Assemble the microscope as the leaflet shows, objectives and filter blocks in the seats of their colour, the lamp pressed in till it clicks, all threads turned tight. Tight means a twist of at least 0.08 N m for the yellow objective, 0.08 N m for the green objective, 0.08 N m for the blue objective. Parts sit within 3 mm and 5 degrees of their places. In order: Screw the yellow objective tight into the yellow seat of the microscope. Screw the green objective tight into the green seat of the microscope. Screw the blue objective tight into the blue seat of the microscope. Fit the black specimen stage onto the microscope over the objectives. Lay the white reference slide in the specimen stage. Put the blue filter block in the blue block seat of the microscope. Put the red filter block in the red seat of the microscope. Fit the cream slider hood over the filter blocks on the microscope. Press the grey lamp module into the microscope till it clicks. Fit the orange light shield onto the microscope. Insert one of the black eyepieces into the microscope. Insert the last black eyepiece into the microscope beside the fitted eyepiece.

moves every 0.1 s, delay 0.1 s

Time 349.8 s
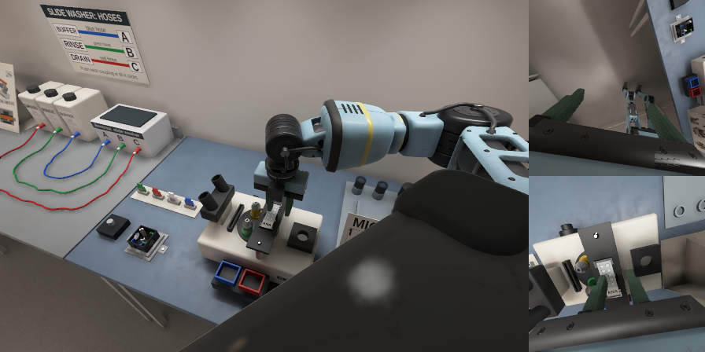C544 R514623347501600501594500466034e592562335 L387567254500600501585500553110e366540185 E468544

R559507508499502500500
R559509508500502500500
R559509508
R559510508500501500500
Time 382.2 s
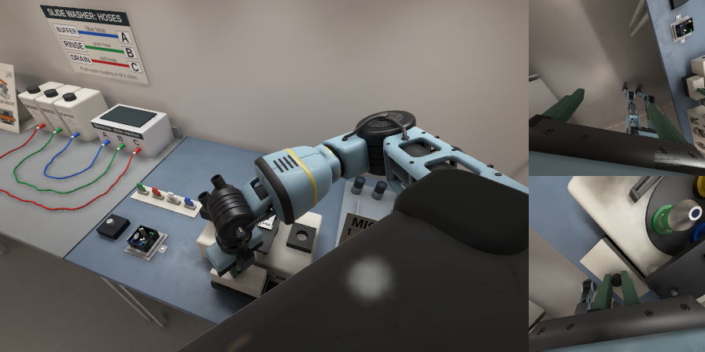C544 R484643317498600501576501565017e555570342 L387568255500600501585500553110e365540185 E468544

hold
hold
R500501500500500500510
R500501500500500500509
hold
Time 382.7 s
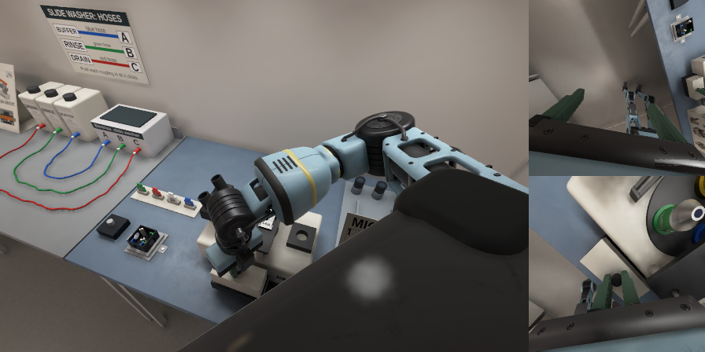C544 R484643317499600501576500565027e554570342 L387568255500600501585500553110e365540185 E468544

hold
R500494500
R500485500
R500473500e502483504
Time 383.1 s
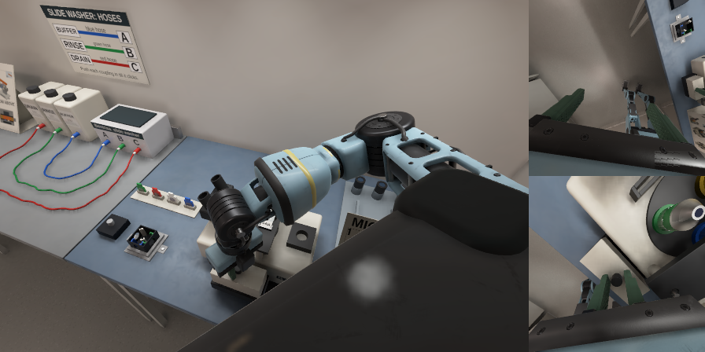C544 R484641317499600501576500565026e555569342 L387567254500600501585500553110e365540185 E468544

R501461500
R509455507
R523455516499499500500
R537464525499498500538
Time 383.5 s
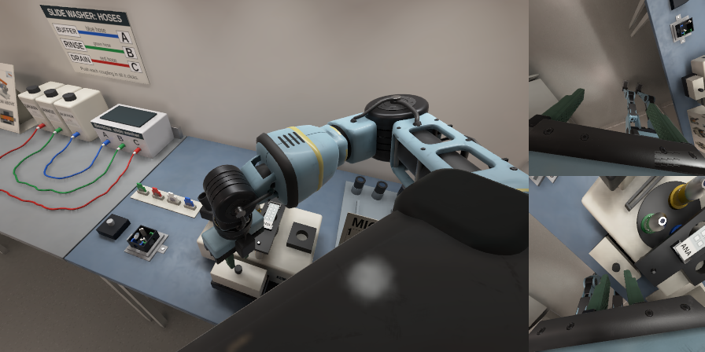C544 R487625319498600501576501565026e562559344 L387568254500600501585500553110e366540186 E468544

R547479531
R552493534500498499500
R554501535e558493480
R554505535500499499500e554494477
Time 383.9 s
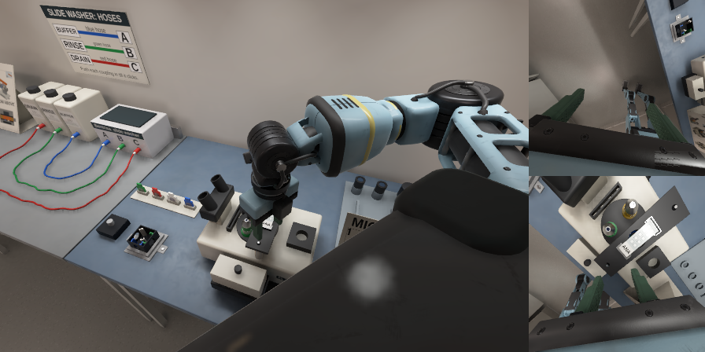C544 R507617332499600500574501568063e587554338 L387567254500600501585500553110e365540185 E468544

R554506535500499500500e550496474
R555508534500498500500
R555507535
R555508533501499499500
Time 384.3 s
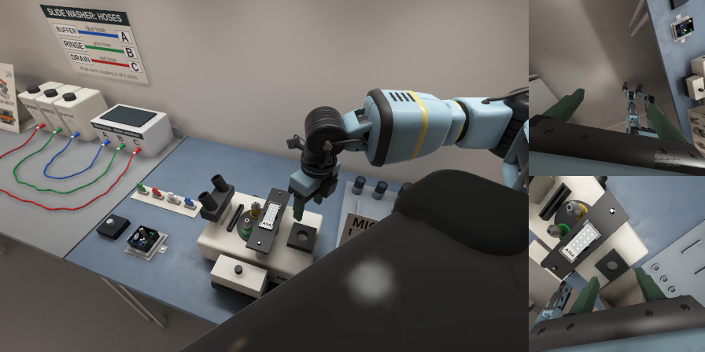C544 R531619347498600500572501569064e608553326 L387567254500600501585500553110e365540185 E468544

R555509532501498499500
R556509531
R557508531500499499500
R557508529500499499500
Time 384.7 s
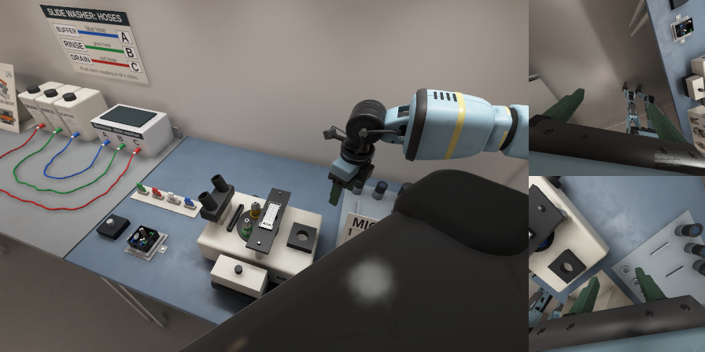C544 R556623360499600500571500570064e618552315 L387567254500600501585500553110e366540185 E468544

R557509528500498500500
R559509527
R559509526501499500500
R559510524501498499500
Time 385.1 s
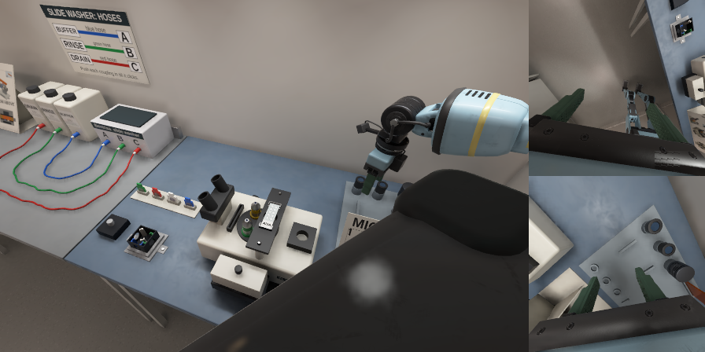C544 R581627372499600499570501572064e622551310 L387567254500600501585500553110e365540185 E468544

R559512523
R557514522500498499500
R553517521
R542519517
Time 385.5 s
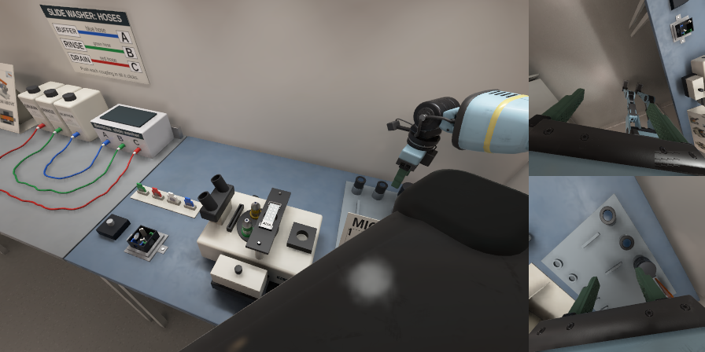C544 R606632382500600499568501573064e621553312 L387567254500600501585500553110e365540185 E468544

R528521511501499499500
R514518506
R505513502
R500509501500500500500
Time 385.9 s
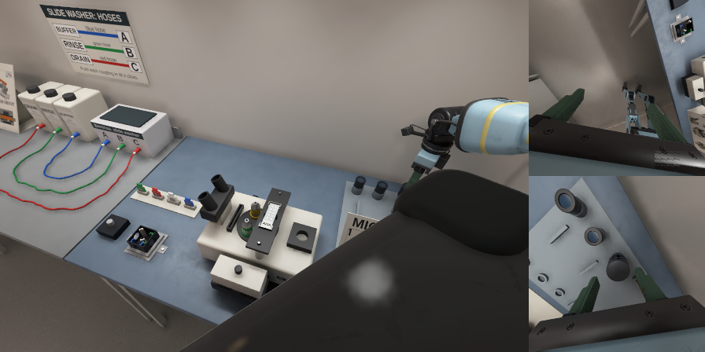C544 R617640386500600500567500574064e618555315 L387567254500600501585500553110e365540185 E468544

R499505500
R500503500
hold
hold
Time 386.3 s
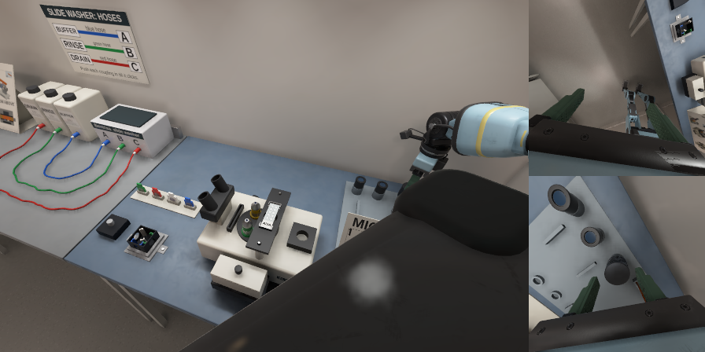C544 R617642386500600500567500574064e617556316 L387567254500600501585500553110e366540185 E468544

hold
R500508499
R501517499
R501522500
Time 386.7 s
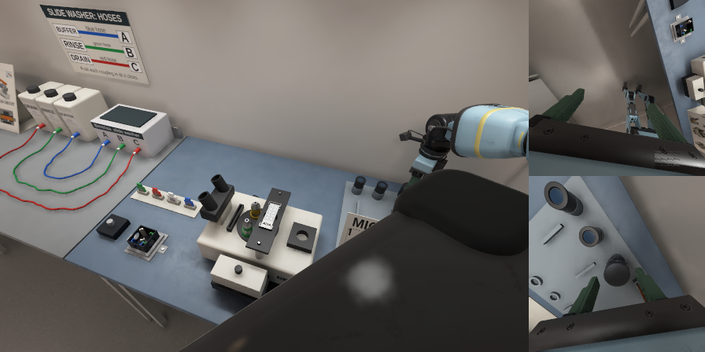C544 R617646386500600500567500574064e616557317 L387567254500600501585500553110e365540185 E468544

R501522500
R500518499
R500513500500500500460
R500507500500500500460
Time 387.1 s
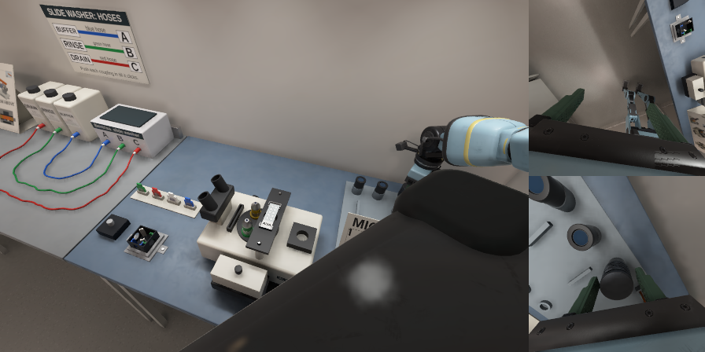C544 R617654386500600500567500574060e613561319 L387567254500600501585500553110e365540185 E468544

R500502500500500500460
R500500500500500500460
R500498500500500500490
R500490500500500500490
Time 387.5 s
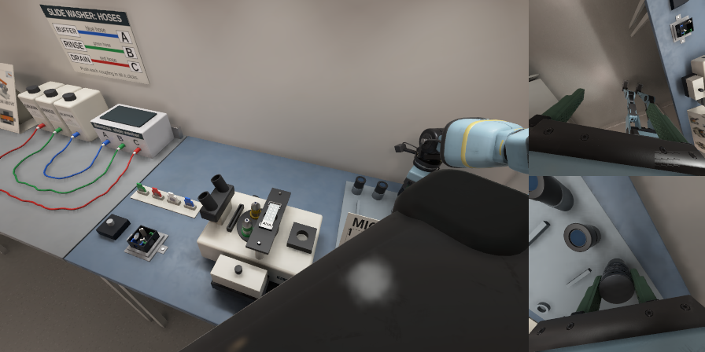C544 R617654386500600500567500574047e613561320 L387567254500600501585500553110e365540185 E468544

R497481500500500500490
R484477496
R469476490500501500500
R455478486500502500500
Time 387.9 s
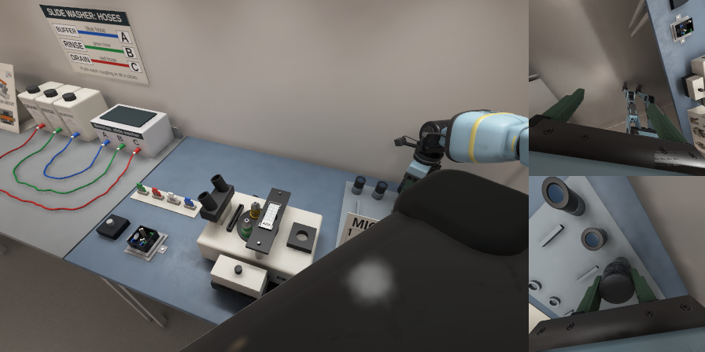C544 R611645384500600500568500574047e618556316 L387567254500600501585500553110e365540185 E468544

R446481483500503500500
R442484481
R442485479499502501500
R442486476499502501500
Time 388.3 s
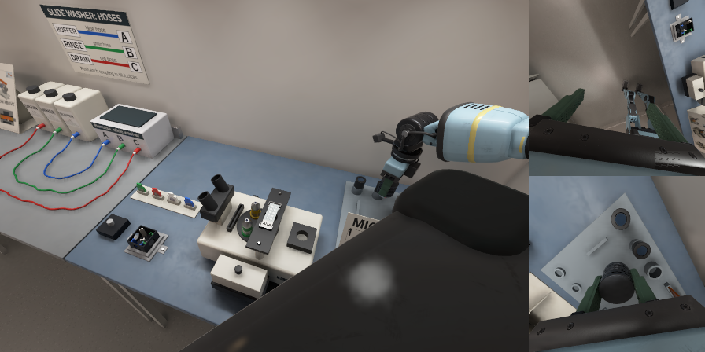C544 R587638376501600500570499571047e620554313 L387567254500600501585500553110e365540185 E468544

R443486474500502501500
R444487472500502500500
R446488470499502500500
R447488468499503500500
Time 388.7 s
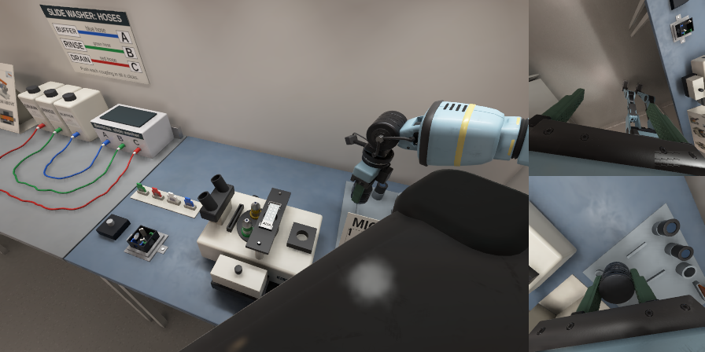C544 R563632364501600500572499569047e617554316 L387567254500600501585500553110e365540185 E468544

R448488467e487502514
R448489466500502501500e483502517
R449489465500503501500e478504520
R452493466499503500500e475506522
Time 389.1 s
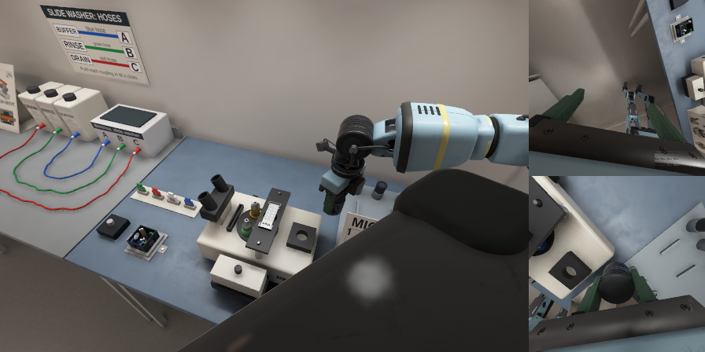C544 R540628350500600501575499567047e610556323 L387567254500600501585500553110e365540185 E468544

R456494470499502500500
R466499476
R477505483500501500500
R488508492
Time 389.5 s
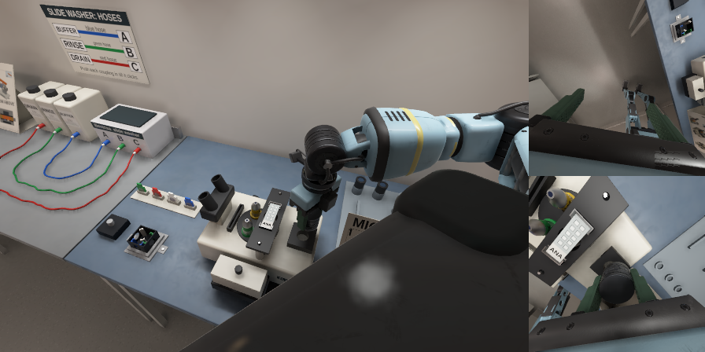C544 R525627339501600500576499565047e600559331 L387567254500600501585500553110e366540185 E468544

R496508497
R500506500
hold
R500501500
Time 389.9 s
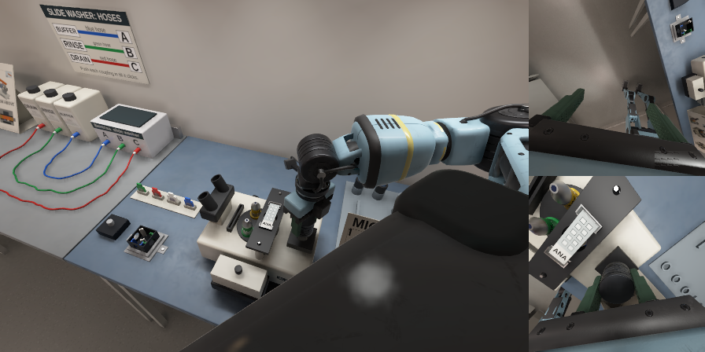C544 R524630338501600500576499565047e599560331 L387567254500600501585500553110e365540185 E468544

hold
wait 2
R500501500
R501503499
R501505499499500500500
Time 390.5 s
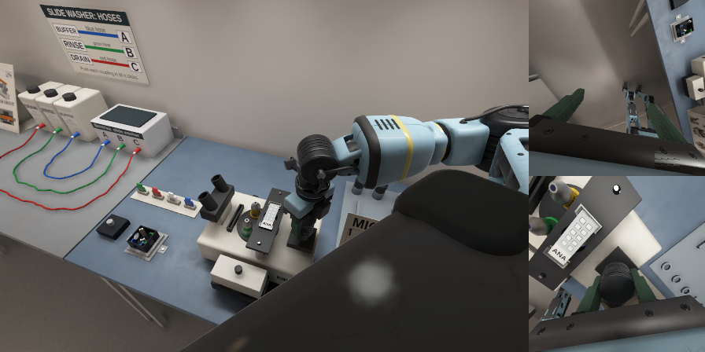C544 R524631338501600500576499565047e599560331 L387567254500600501585500553110e366540185 E468544

R501505499
R500505500
R500504500
R500504500
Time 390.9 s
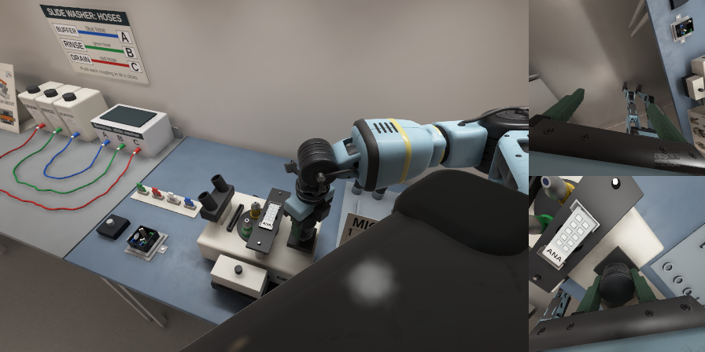C544 R524633338501600499576500565047e598561331 L387567254500600501585500553110e365540185 E468544

R500505500
R500505500
R500505500
R500505500
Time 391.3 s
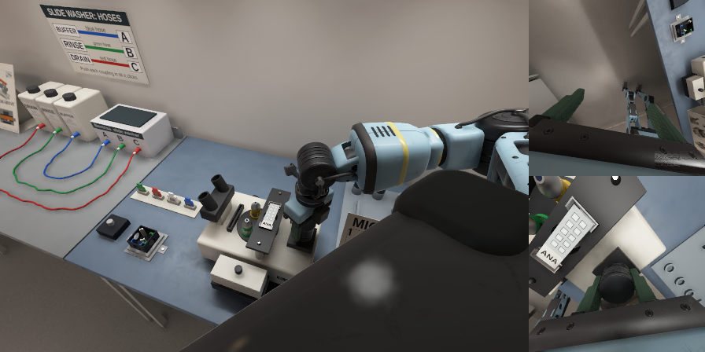C544 R524635338501600499576500565047e598562331 L387567254500600501585500553110e366540185 E468544

R500505500
R500505500
R501507500
R501509500
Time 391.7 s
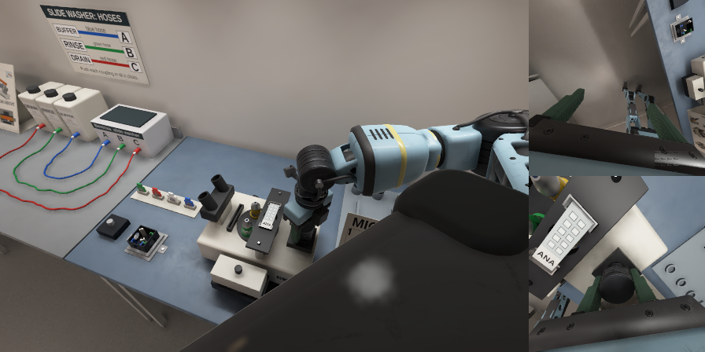C544 R524636338500600500576500565047e598563332 L387567254500600501585500553110e365540186 E468544

R501511500
R501512500
hold
hold
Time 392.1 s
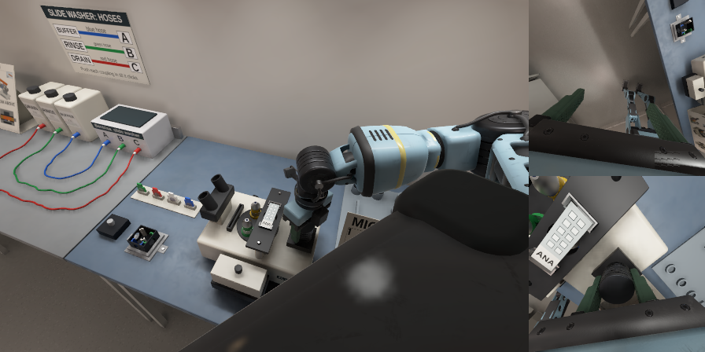C543 R524637339501600501577499564048e598563332 L387567254500600501585500553110e365540186 E468544

hold
R501507500
R500503500
R500501500
R500499500
